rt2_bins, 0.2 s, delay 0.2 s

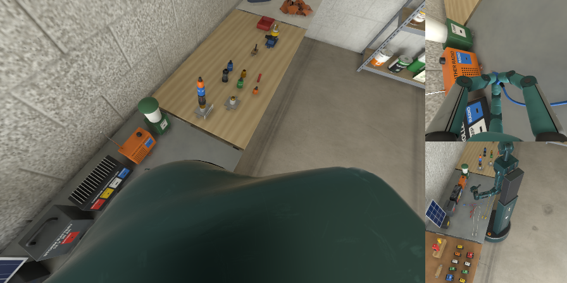R 358 145 82, 66 -32 -68, -61 30 -73, 5, tips 0 -9 150, 11 6 150, -9 5 151. Base. Head -25 64. Camera 87 -26 786, 39 -18 -90, -42 -91 0

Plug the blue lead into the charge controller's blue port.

0 128 128 128 128 128 128 232 128 128 128 128 128 128 128 128 128 128 128 128 128 128
